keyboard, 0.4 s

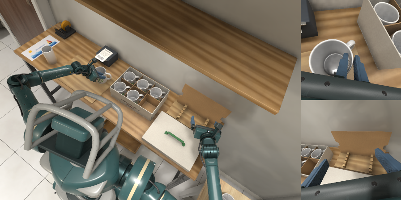R 365 851 391, 18 47 86, 98 0 -21, 110. L -205 1061 789, 59 74 32, 47 0 -88, 14. Base. Camera 1149, 9 86 50, 99 -11 0

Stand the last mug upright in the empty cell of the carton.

L> r5 x14
